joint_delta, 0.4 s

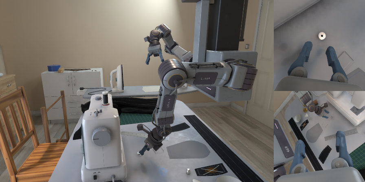R joints 145 72 83 127 65 -51 111, 282 -175 1203, 12 64 -76, 91 -38 -18, 72. L joints 100 5 21 107 -4 29 128, 371 61 798, 40 -39 -83, -71 -71 -1, 33. Torso joints 588. Camera 482 853 1311, -9 -96 -26, -100 10 -2

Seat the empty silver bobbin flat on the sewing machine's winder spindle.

L446456528392534460529500
